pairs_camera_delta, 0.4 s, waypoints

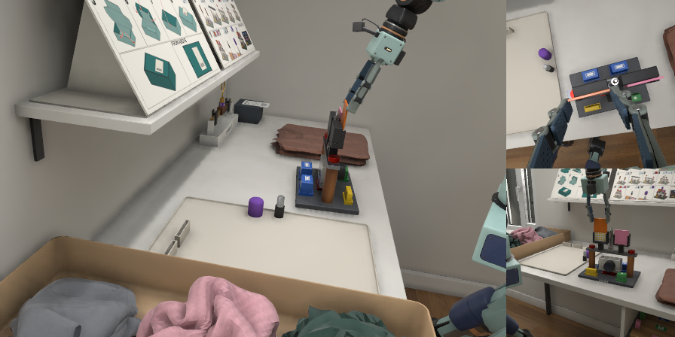R 258 -175 1112, -43 82 38, 10 -38 92, 65. Base. Camera 530, 9 -92 -38

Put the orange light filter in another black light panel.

position x=-1 y=+9 z=+4 rotation rx=-0.2 ry=+0.0 rz=-1.1 grip=-5 | base forward=+0 left=+0 turn_left=+0.0
